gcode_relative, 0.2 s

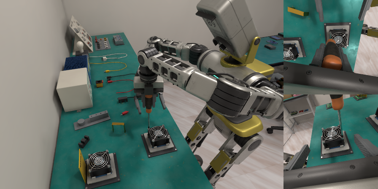R 382 -81 126, 11 92 -38, 99 -12 0, 110. L 424 -19 217, 1 1 -100, -93 37 0, 29. Base. Camera 649 517 694, -28 -76 -59, -93 37 -3

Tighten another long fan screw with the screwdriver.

T2 G91 G1 X0.3 Y0.2 Z0.0 A-0.2 B-0.1 C-22.8 S0.3
